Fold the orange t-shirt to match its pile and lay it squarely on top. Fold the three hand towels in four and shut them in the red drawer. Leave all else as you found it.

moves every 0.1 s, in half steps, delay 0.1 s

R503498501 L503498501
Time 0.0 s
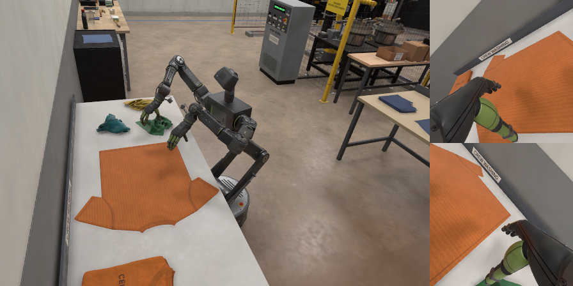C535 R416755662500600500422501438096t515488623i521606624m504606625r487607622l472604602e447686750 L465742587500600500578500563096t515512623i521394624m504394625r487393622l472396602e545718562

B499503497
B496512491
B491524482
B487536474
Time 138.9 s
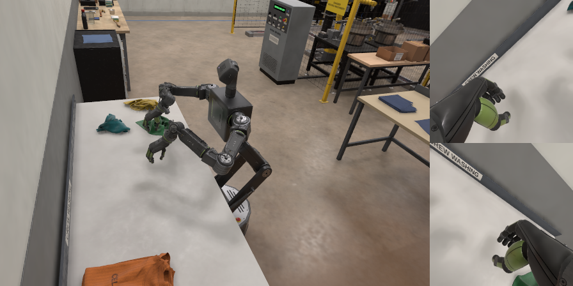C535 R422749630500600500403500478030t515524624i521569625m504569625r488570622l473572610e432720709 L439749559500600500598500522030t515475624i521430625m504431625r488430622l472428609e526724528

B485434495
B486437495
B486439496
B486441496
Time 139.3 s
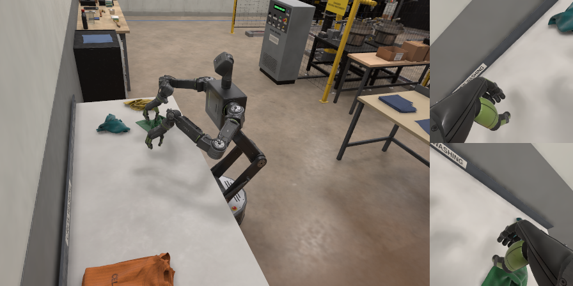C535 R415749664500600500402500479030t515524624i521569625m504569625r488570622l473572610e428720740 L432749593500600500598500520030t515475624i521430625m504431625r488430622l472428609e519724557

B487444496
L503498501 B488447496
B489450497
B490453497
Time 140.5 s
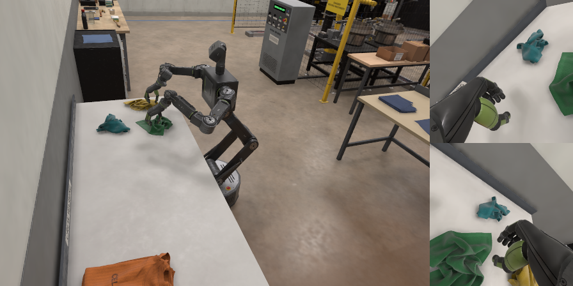C535 R406749722500600500402500482030t515524624i521569625m504569625r488570622l473572610e421720799 L421749651500600500598500518030t515475624i521430625m504431625r488430622l472428609e506724614

B497489500
B498493500
hold
hold
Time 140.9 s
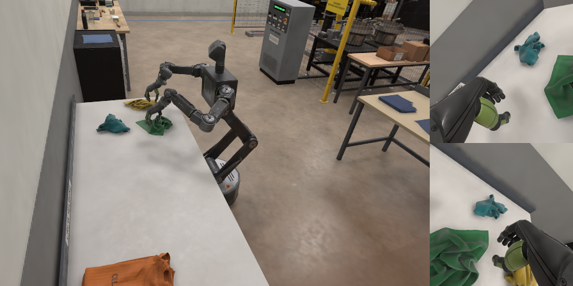C535 R406749726500600500402500482030t515524624i521569625m504569625r488570622l473572610e420720805 L420749655500600500598500518030t515475624i521430625m504431625r488430622l472428609e505724619

hold
hold
hold
R502498504
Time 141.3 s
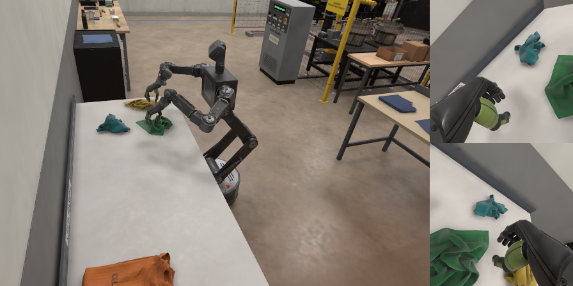C535 R406749726500600500402500482030t515524624i521569625m504569625r488570622l473572610e420720805 L420749655500600500598500518030t515475624i521430625m504431625r488430622l472428609e505724619

R497498503500498500500 L502498505500494500500
R493498503500496500500i500501500m500501500l500501500 L504498509500486500500m500499500r500499500
R486500504499494498500 L506500515500478500500
R483500505499494498500t500499500 L508504518502474499500t500501500
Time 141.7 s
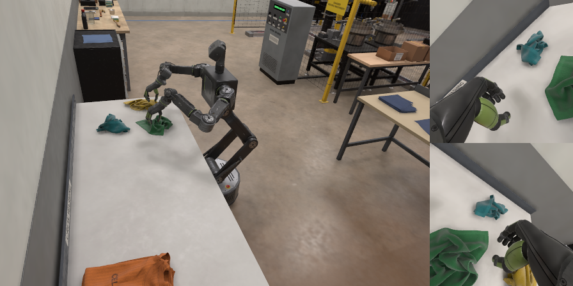C535 R405749726500600500402500481030t515524624i521569625m504569625r488570622l473572610e420720805 L421749656500600500597500523030t515476624i521430625m504431625r488430622l472428609e505724620

R479502507500492500500 L507508521501472497500
R478502505500492500500r500501500 L508512523499470498500i500499500l500499500
R478504505499492498500 L508512523499470498500
R478504505499492498500i500501500m500501500l500501500 L508514523501472497500t500501500m500499500r500499500
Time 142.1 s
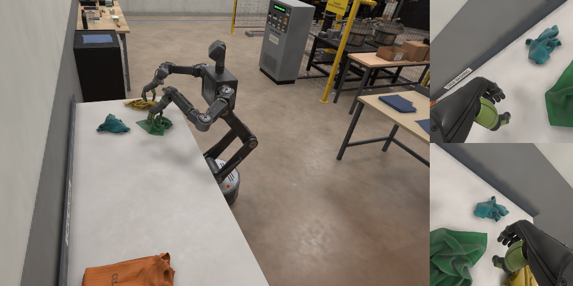C535 R400750727501600500403501475032t515523624i521570625m504570625r488571622l473573610e421720808 L422752660501600501589499545031t515476624i521430625m504430625r488429622l472427609e500725622

R476504504502492499500 L507518525501472497500
R474506505502492499500t500499500r500501500 L507522525502470499500i500499500
R476508504500492500500 L507522525500470500500
R474508505499492498500i500501500l500501500 L507524525499470498500t500501500r500499500l500499500e468496523
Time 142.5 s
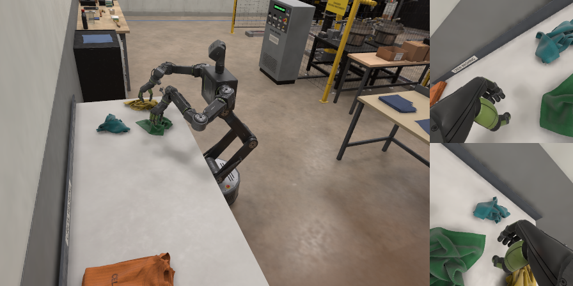C535 R394752727503600501405503469033t515523624i521571626m504571625r488572622l473573610e421721810 L423756665501600503577497563033t515477624i521429625m504429625r488429622l472427609e494728626

R474508505499492498500 L507526525501472497500e471486519
R473508503500492500500t500499500m500501500 L507526525501472497500m500499500e470486522
R471508504500492500500 L508528527501470497500e469492524
R471508504500492500500r500501500 L507528525502470499500t500501500i500499500l500499500e473494523
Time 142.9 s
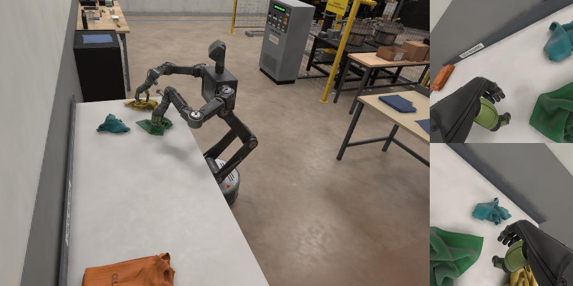C535 R388754728504600502407504463034t515522624i521572626m504572625r487572622l473574610e421722811 L424762671503600503562496579034t515478624i521429625m504428625r488428622l472426609e488726630

R471510504499492498500 L507530525502470499500e472492525
R471510504499492498500 L508532527501470497500e472492525
R470512502502492499500 L506534528502472499500e473496527
R469514503502492499500 L507540530502472499500e473502529
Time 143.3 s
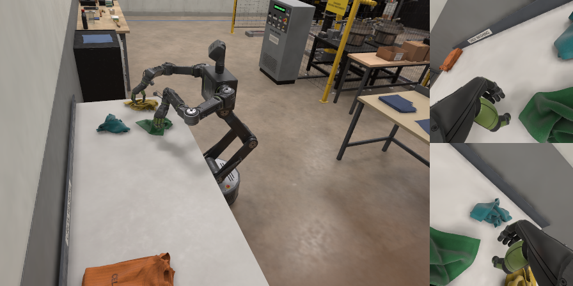C535 R381757729505600502410505457035t514522624i521572626m504572625r487573622l473574610e422723811 L425769677503600505542494590035t515478624i521428625m504428625r488428622l472425609e481725636

R468516501501492497500 L507546530504472498500e472498532
R466516502501490497500 L504550529504472498500e474496531
R472512501501492497500 L504542524504476498500e476494530
R481508502500494500500 L504532518502484499500e482492523
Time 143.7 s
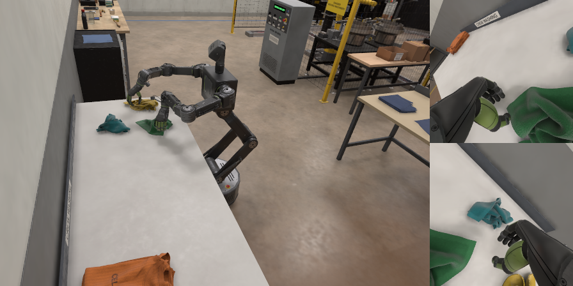C535 R373761729507600504413508451035t514522624i521572626m504572625r487573622l473574610e421724809 L426780683502600508523492597035t515478624i521428625m504428625r488428622l472425609e475724642

R492504501 L504516509500492500500e491494510
R500500500500500500500
hold
hold
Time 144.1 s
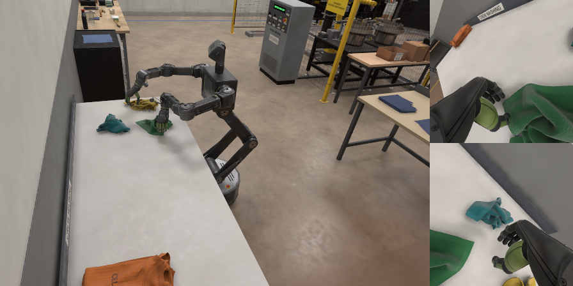C535 R371762729508600504414509450035t514522624i521572626m504572625r487573622l473574610e421725808 L426783685502600508517492598035t515478624i521428625m504428625r488428622l472425609e473723645

R502496499
hold
R504496498 L501498497
R503494497 L503498497
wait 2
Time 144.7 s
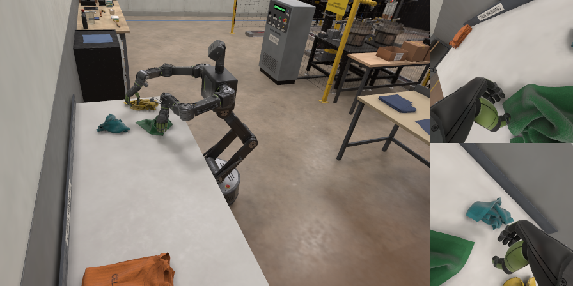C535 R371762729508600504414509450035t514522624i521572626m504572625r487573622l473574610e421724808 L426783685502600508517492598035t515478624i521428625m504428625r488428622l472425609e473723645

hold
L502504499
L502512499e497494503
L502520499e497494503
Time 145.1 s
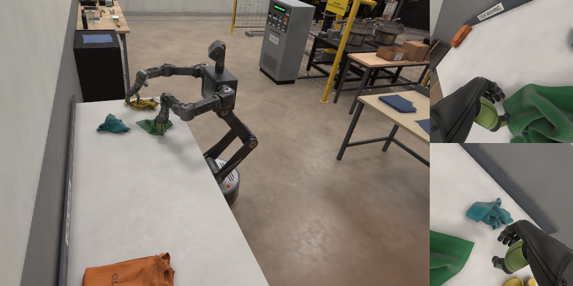C535 R371762729508600504414509450035t514522624i521572626m504572625r487573622l473574610e421724808 L426784685502600508517492598036t515478624i521428625m504428625r488428622l472425609e473723645

L502522499e497498503
L503526501e499508503
L503524501e499508503
L503520501
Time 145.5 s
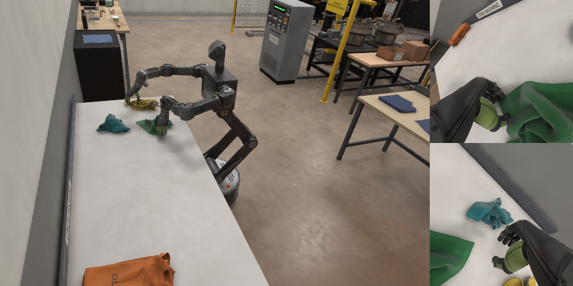C535 R371762729508600504414509450035t514522624i521572626m504572625r487573622l473574610e421724808 L426789685502600508517492598036t515478624i521428625m504428625r488428622l472425609e473723646

L502516499t500500501
L504512498502500499500
Lt501500501i500499501
L503512501m500498501
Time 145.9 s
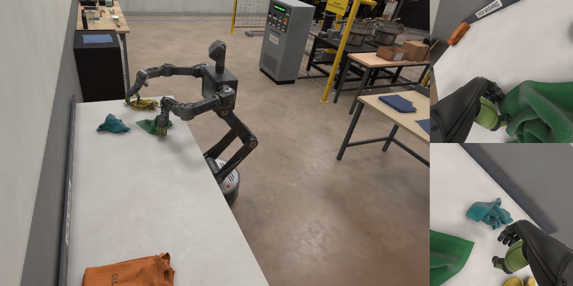C535 R371761729508600504414509450035t514522624i521572626m504572625r487573622l473574610e421724808 L426791684501600508517492598035t514479624i521429625m504429625r488428622l472425609e473724646

Lt502500500
Lt502498500m500498501r500504500l501504500
Lt502493499i500502500m500500501r500506500l501506500
L503512503504500498500t502488498i500505499m500502500
Lt502482495i500509498m500504499l500503500
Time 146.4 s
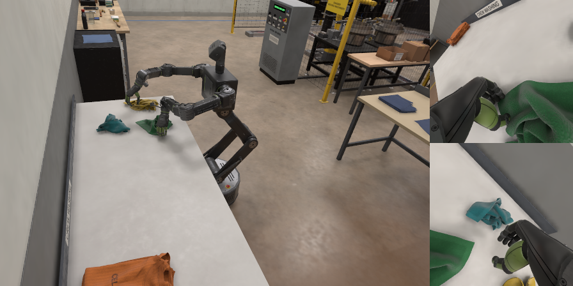C535 R371761729508600504414509450035t514522624i521572626m504572625r487573622l473574610e421724808 L426791684501600508517492598035t514478624i521429625m504429625r488430622l472427609e473724646

L506512504504500498500t502482495i500509498m500505499r500502500l500502500
L506510504504500498500t501487496i500507499r500502500l500502500
L507506506505500498500m500502501r500502500l500503500
Lt501495499i500504500m500502501r500503500l500503500
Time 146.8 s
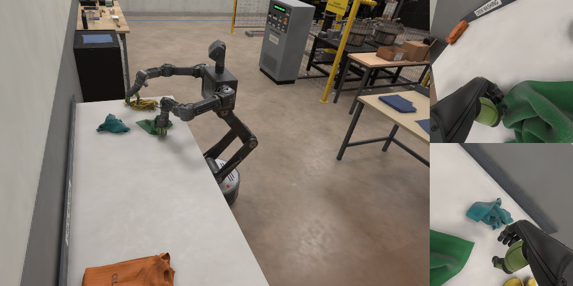C535 R371762729508600504414509450035t514522624i521572626m504572625r487573622l473574610e421724808 L425791685501600510517490598007t516459620i521439623m504435623r488435622l473432609e473724645

L506506504505500498500l500503500
L504508505t501494498i500505499m500502500r500503500l500503500
L504508505504500498500t500493498i500505499m500503500r500503500
L504508505504502498500l500502500
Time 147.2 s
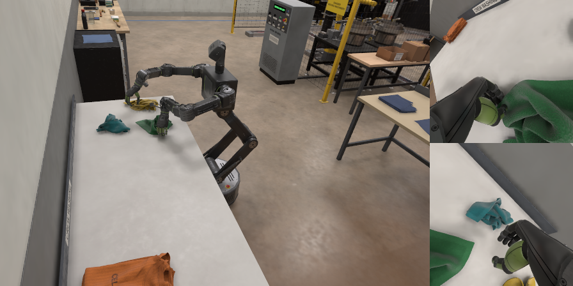C535 R371761729508600504414509450035t514522624i521572626m504572625r487573622l473574610e421724808 L426791685502599512517488598005t516459620i521440624m504437623r488437622l473436609e473725645

L506508504505502498500t500492498i500505499
L506508504505500498500i500506499m500502500r500502500l500502500
L506508504t500491497m500503500
L505508507504500498500l500502500
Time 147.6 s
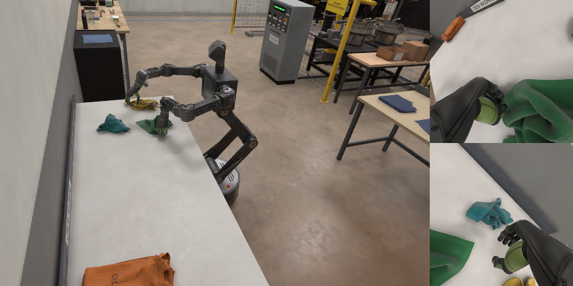C535 R371761729508600504414509450035t514522624i521572626m504572625r487573622l473574610e421724808 L426791686502599514517485597004t517458621i521441624m504439623r488440622l473438609e474725644

L505508507505500498500t500490496i500507498m500503500r500501500
Lr500501500
Lm500503499l500501500
Lr500501500
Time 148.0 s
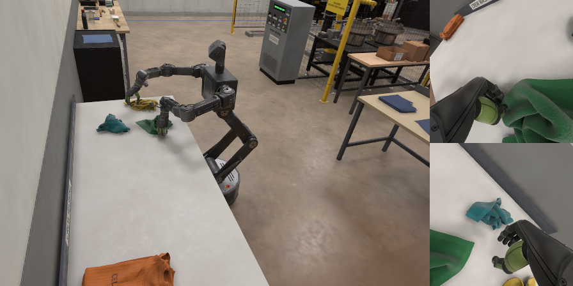C535 R371762729508600504414509450035t514522624i521572626m504572625r487573622l473574610e421724808 L426791686503599516516483597003t517459621i521441624m504440624r488442622l473440609e474725644

Li499507498
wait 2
Lt501489496m500503500
hold
Lr500501500l500501500
Li500508498m500503499
hold
L505500498497504499500
L503490492492510501500
L500476485485514505500t501488495i500508497m500503499r500501500l500501500
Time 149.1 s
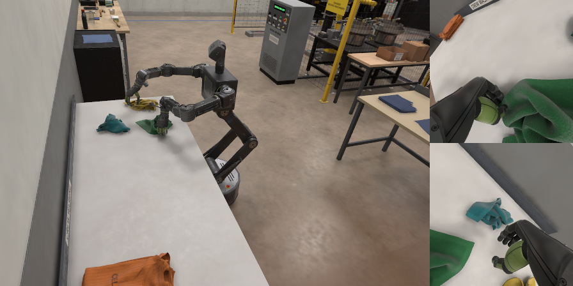C535 R371762729508600504414509450035t514522624i521572626m504572625r487573622l473574610e421724808 L426791686503599516517484597003t516459622i520442624m504441624r488444622l472442609e474725644

L499466478480516504500
L498466475483520505500i500509497
L497472473485524505500m501503499
L496478471489528505500
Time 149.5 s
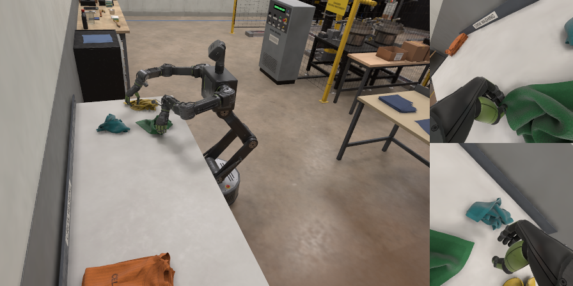C535 R371762729508600504414509450035t514522624i521572626m504572625r487573622l473574610e421724808 L425785682501600503530497595002t517458622i521441625m504442624r488445622l472443609e474720643

L496482471493530505500e521476473
L496482471495530504500e526476469
L496484471495532502500e530478465
L495488469495532502500e530484469
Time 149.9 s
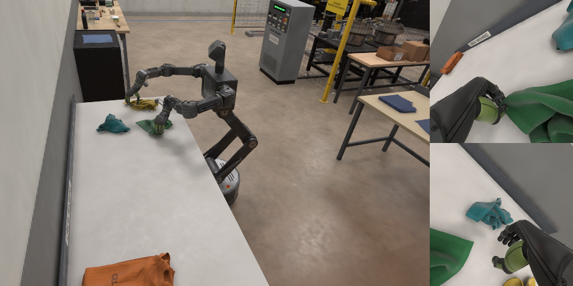C535 R371761729508600504414509450035t514522624i521572626m504572625r487573622l473574610e421724808 L424781675498600497550504587001t518458621i521441625m505442624r488445622l472443609e479715637

L493490470495530504500e535486465
L496494476497524503500e528492475
L499494483497518503500
L500496491498510501500
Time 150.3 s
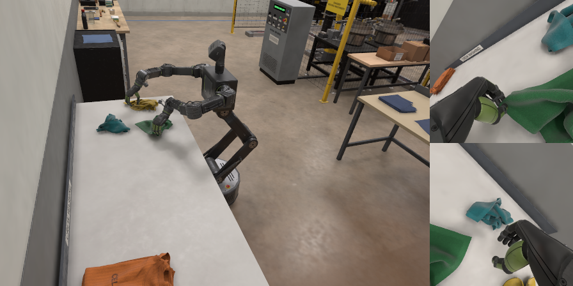C535 R371761729508600504414509450035t514522624i521572626m504572625r487573622l473574610e421724808 L422779669495600494567508574001t518458621i521441625m505442624r488445622l472443609e485712631

Lt499489496
R503498501
hold
Lt499488496r500501500l500501500
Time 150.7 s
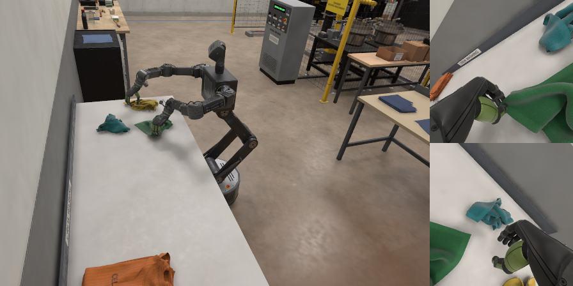C535 R371761729508600504414509450035t514522624i521572626m504572625r487573622l473574610e421724808 L422779668494600493570509571001t518457622i521441625m505442624r488445622l472443609e487711630

Lm500503499
Li499511496
Lm500504499
R506502493500498500500 Lt499488495r500501500l500501500
R509506485500496500500
R513512475500492500500 Li500512496
R515516469500490500500
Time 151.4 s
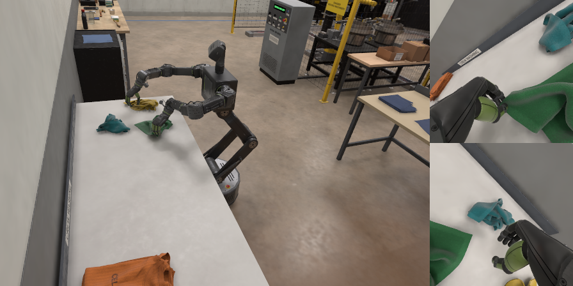C535 R372762727508600504415509449035t514522624i521572626m504572625r487573622l473574610e421725807 L422779668494600493570509571001t518457622i521440625m504442625r488446622l472444609e487711630

R518520466500488500500
R516522467501488502500
R514524468501488502500e500508480
R514526472500488500500e500508480
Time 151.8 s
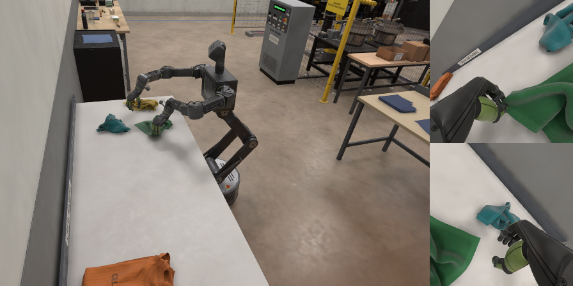C535 R375767720507600505419509442035t514522624i521572626m504572625r487573622l473574610e421727803 L422779668494600493570509571001t518457622i522440626m504442625r488446622l472445609e487711630

R515526474498488501500e500514480
R513528475498490501500e502516484
R512530477500490500500
R511528480500488500500
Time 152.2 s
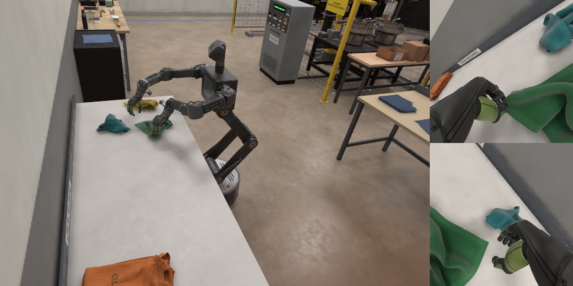C535 R378773714507600505424509435035t514522624i521572626m504572625r487573622l473574610e421730799 L422779668494600493570509571001t518457622i522440626m504442625r488446622l472445609e487711630

R509530481500490500500 L502498499
R508532483500494500500
R508534483498496501500
R508536488498496501500
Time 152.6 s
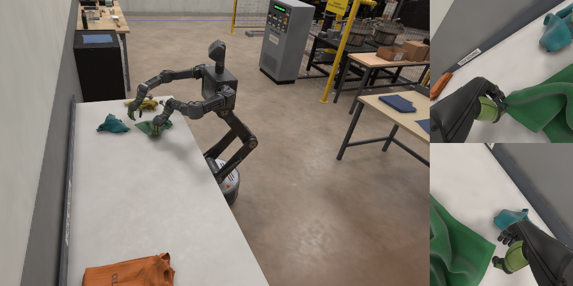C535 R379780710506600506429509430035t514522624i521572626m504572625r487573622l473574610e422733796 L422779667494600493570509571001t518457622i522440626m504442625r488446622l472445609e487711630

R505538491
R503538497500498500500
R504532498
R503524501
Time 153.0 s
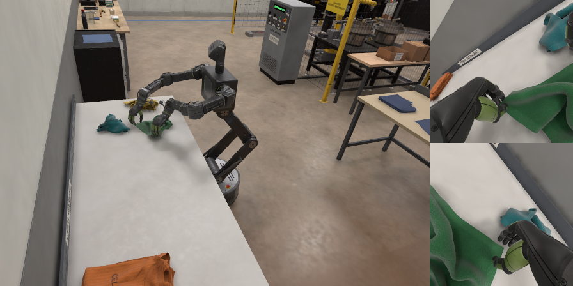C535 R380789708506600506431509428035t514522624i521572626m504572625r487573622l473574610e423737794 L422779667494600493570509571001t518457622i522440626m504442625r488446622l472445609e487711630

R503512501
Ri500501500
R502506504
Ri500502500
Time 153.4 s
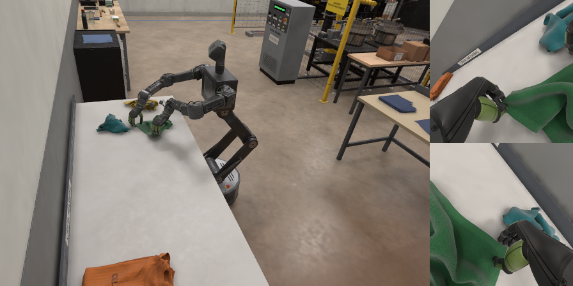C535 R380791707506600505431508428035t514522624i521571625m504572625r487573622l473574610e423739793 L422779667494600493570509571001t518457622i522440626m504442625r488446622l472445609e487711630

Rt501502500i500500501m500499500r500498500l500498500
R502506505t501505499i500499500r500494500l500495500 L501498502
R504506505504500498500t501511498i500496500m500498500
R505506507505500498500t501517496i500492498m500496499r500495499l500496500
R505506507505500496500t501517496i500490498m500495499
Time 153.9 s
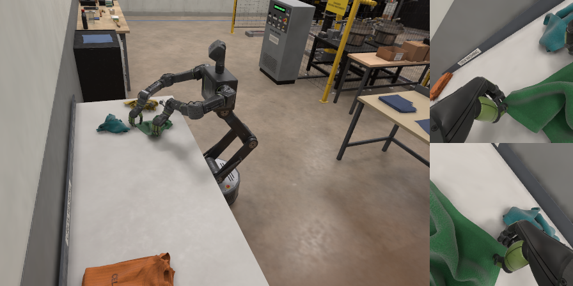C535 R380791707506600506431508428026t515529623i521569625m504570625r487568622l473570610e423739793 L422779667494600493570509571001t518457622i522440626m504442625r488446622l472445609e487711630

Rt501513496i500491498m500495499r500497500l500497500
R504504505503500497500t501508498i500494499m500496500r500497500l500497500
R504502505m500496500r500497500l500496500
R504502505504500498500t500505499i499495499m500496500r500497500
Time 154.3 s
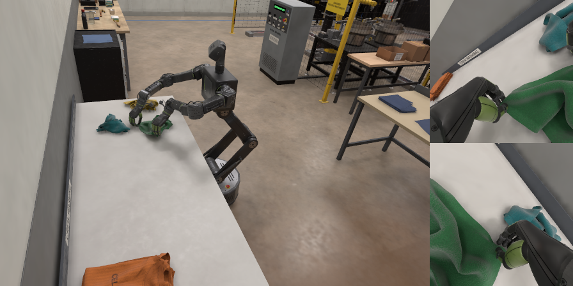C535 R381792708508599507431511428006t517542620i521561623m504565624r487564622l472566610e423739793 L422779668494600493570509571001t518457622i522440626m504442625r488446622l472445609e487711630

R504502505505500498500t500506498i499495499m500496500r500497500l500497500
R506502504505500496500t500507498i500494499r500497500l500497500
Ri500494499m500496500
R504504505503500497500t500508497m500496499r500498500l500498500
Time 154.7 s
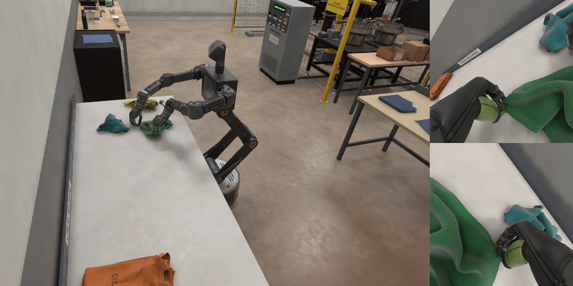C535 R381792708510599510432514428004t517542621i521560624m504562624r487560621l472562610e423738792 L422779667494600493570509571001t518457622i522440626m504442625r488446622l472445609e487711630

R504504505t500508497i500493498r500498500l500498500
R507504506503500497500m500496499r500498500
Rt500508497
R504504505504500498500t500509497r500499500l500499500
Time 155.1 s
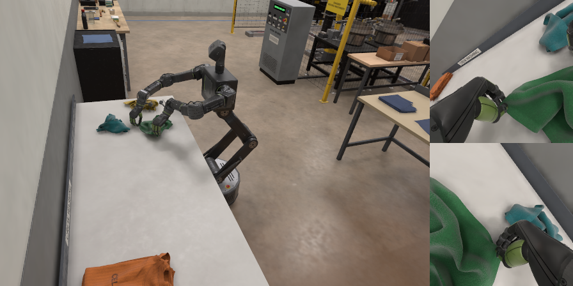C535 R381792708511599511432516428002t517543621i521559624m504560624r488558621l472560610e423738791 L422779667494600493570509571001t518457622i522440626m504442625r488446622l472445609e487711630

R504504505504500498500i499492498r500499500
Rm501497499l500499500
Rt500509497m501496499r500499500l500499500
Rt500510496i500491497r500499500l500498500
Rr500498500
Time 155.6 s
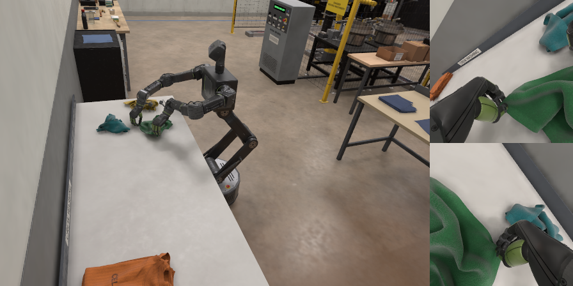C535 R382791708512599512432517429001t517543621i521559625m504559624r488556621l472558610e423737791 L422779667494600493570509571001t518457622i522440626m504442625r488446622l472445609e487711630

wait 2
R504498505500502500500 L501496502
R505492507497502503500m500496499 L501494502
R504482505494502507500t500510496e497492519 L501492502
R506472504492502508500t500510496 L503490501
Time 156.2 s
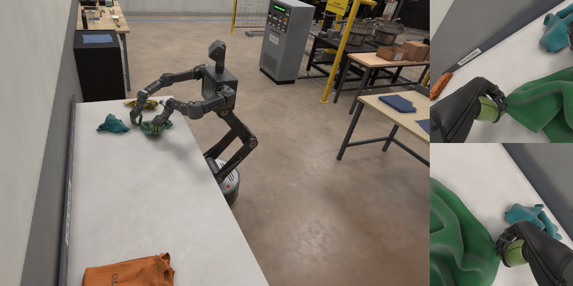C535 R382791709511599511431515429000t517543621i521559625m504557624r488555621l472557610e423738792 L422779668494600493570509571001t518457622i522440626m504442625r488446622l472445609e487711630

R506466504492502508500i499490497l500499500 L503488501
R506466504492502508500t501509497r500499500 L502488499
R506468504492502508500m500499500 L502488499
R505470502492502508500t502509497i500490497l500499500 L503490501
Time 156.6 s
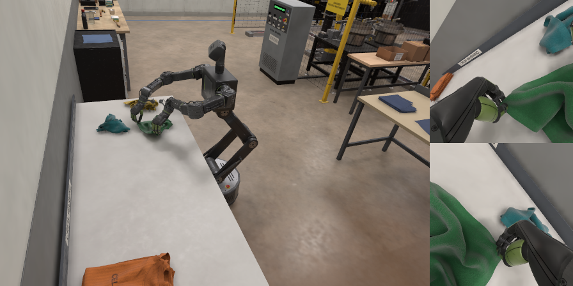C535 R383785709505600505430507429000t515546621i521559625m504555623r488555621l472556610e422736797 L422777667494600493570509571001t518457622i522440626m504442625r488446622l472445609e487710630

R505476502494502507500m500498500r500499500 L503492501
R503482503495502504500t502509496i500489496l500499500 L503492501
R503490501496500502500t502508497m500497499r500498500l501498500
R503494501t500494504i500498501m500498501r500496500l501495500
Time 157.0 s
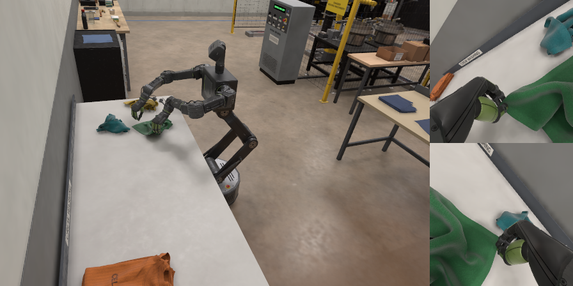C535 R383780709501600501428501430000t515548620i521555624m504555624r488554621l472555610e422735800 L422776667494600493570509571001t518457622i522440626m504442625r488446622l472445609e488710629

Rm500498501r500495500l500494500
Rt500496503i499497501m500497501r500499500l500499499
Rt501500500i499497499m499500500
Rt501510497i499493498m500498499 L501498502
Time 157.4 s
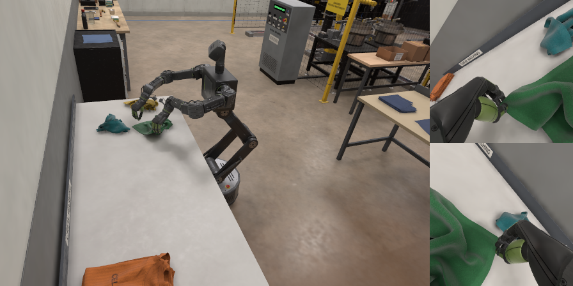C535 R383780709500600500429500430000t515542624i521554626m504552625r487549622l472550609e422735801 L422776667494600493570509571001t518457622i522440626m504442625r488446622l472445609e488709629

Rt502517493i499490496m500496498
Rt501509497i500494498m500497499
Rt501501500i500497499m500499500
R502498499l500501500
